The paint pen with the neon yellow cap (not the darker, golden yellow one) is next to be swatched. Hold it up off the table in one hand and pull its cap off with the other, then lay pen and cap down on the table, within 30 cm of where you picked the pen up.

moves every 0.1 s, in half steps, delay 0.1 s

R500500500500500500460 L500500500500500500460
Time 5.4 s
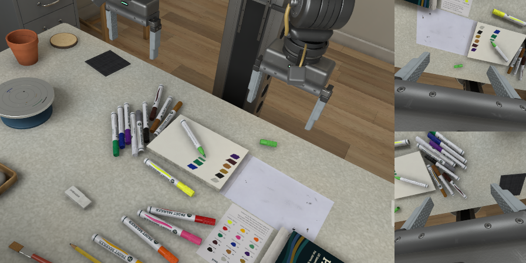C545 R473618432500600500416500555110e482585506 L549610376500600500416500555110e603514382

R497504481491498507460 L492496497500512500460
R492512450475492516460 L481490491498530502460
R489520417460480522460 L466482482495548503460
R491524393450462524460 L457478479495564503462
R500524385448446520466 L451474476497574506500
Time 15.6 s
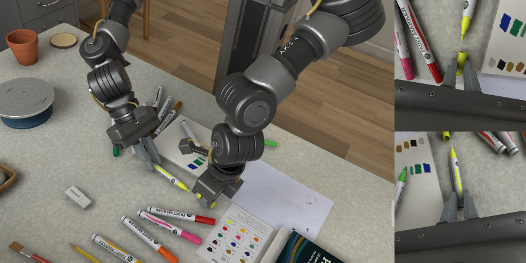C545 R491664381549579462438500421013e471588469 L521665360489599509562500579014e567561390

R500500500 L500502502
hold
hold
R500500500500500500521 L500502500500500500520
hold
hold
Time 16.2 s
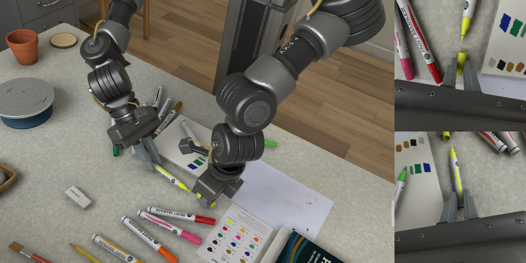C545 R491664381548579462438500421013e471588469 L521665360489599509562500579014e567561390

hold
R500500500
hold
R498492500 L502490502
R498478500 L502476500
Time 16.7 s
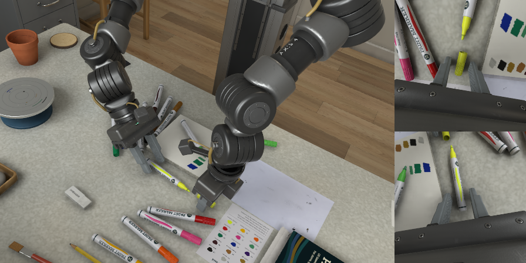C545 R491664381548579462438500421034e471588469 L521666360489599509562500579034e567562390

R498456502 L503456496
R495436507 L505436497
R490422513 L511422494e528434476
R485420516 L518420487
R479426517 L523426483
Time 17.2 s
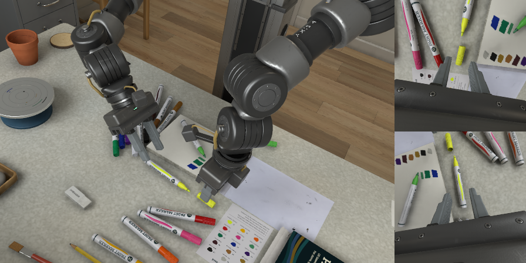C545 R490652382548579462438500421034e472593473 L522653359489599508562500579034e573552386

R475434518 L523434481
R479452515 L519452485
R491476509 L509476491
L502494500
hold
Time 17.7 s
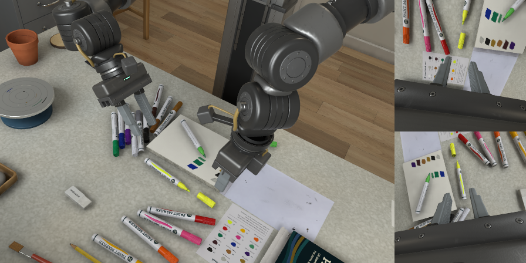C545 R485638386548579462438500422034e470593473 L527639355489599508562500579034e579541383

L500500500
hold
hold
hold
hold
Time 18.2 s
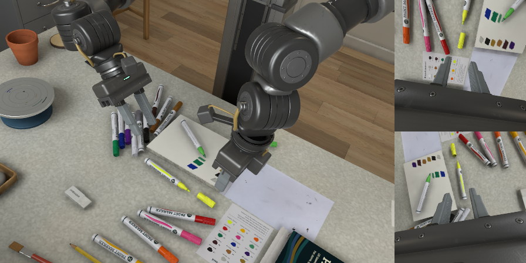C545 R485638386548579462438500421034e470592473 L527639356489599509562500579034e579541383

hold
hold
hold
hold
hold
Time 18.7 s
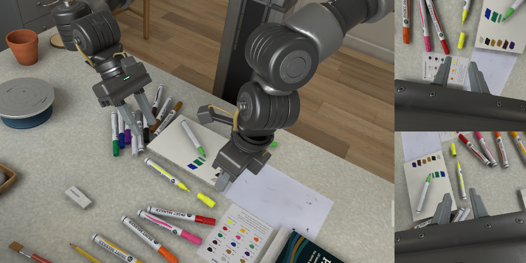C545 R485638386548579462438500421034e470592473 L527639356489599509562500579034e579541383

done
